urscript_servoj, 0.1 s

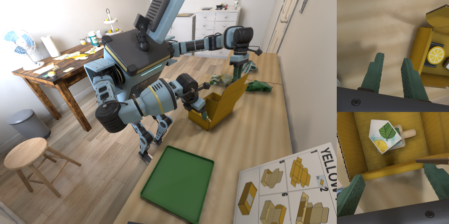R joints 125 31 -80 97 97 -80 -14, 543 -58 85, 6 35 -93, 99 -17 0, 88. L joints 130 43 -72 86 93 -99 36, 601 246 161, 15 -17 -97, -15 -98 14, 27. Torso joints 281. Base. Camera 836 -555 594, -53 54 -66, 75 66 -7
servoj([2.1840, 0.5383, -1.3941, 1.6979, 1.6871, -1.3959, -0.2359]) # right
rq_move(51) # right
servoj([2.2666, 0.7477, -1.2572, 1.4984, 1.6280, -1.7221, 0.6326]) # left
rq_move(192) # left
set_torso([0.281])
set_base([0.000, 0.000, 0.0000])

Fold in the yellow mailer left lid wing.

servoj([2.1705, 0.5330, -1.4200, 1.7069, 1.6536, -1.3880, -0.2267]) # right
rq_move(50) # right
servoj([2.2675, 0.6233, -1.2626, 1.2486, 1.6076, -1.7249, 0.5043]) # left
rq_move(255) # left
set_base([0.000, 0.000, -0.0001])
